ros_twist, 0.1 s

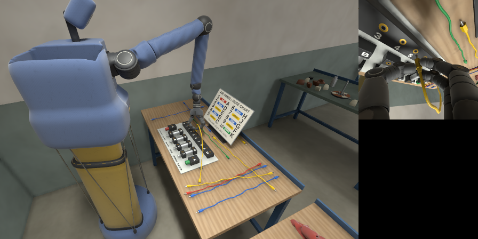R 167 -674 946, -50 8 -86, -43 -88 17, 4, tips 0 -16 159, 15 13 162, -15 10 160. Base. Camera -976 -467 1847, 82 -5 -57, -8 -100 -2

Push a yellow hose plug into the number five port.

twist: {linear: {x: 0.006, y: 0.003, z: -0.038}, angular: {x: -0.12, y: 0.33, z: 0.00}}
gripper: {position: 0.001}
thumb: {thumb_x: 0.000, thumb_y: 0.000, thumb_z: 0.000}
index: {index_x: 0.000, index_y: 0.000, index_z: 0.000}
middle: {middle_x: 0.000, middle_y: 0.000, middle_z: 0.000}
cmd_vel: {linear: {x: 0.000, y: 0.000}, angular: {z: 0.00}}
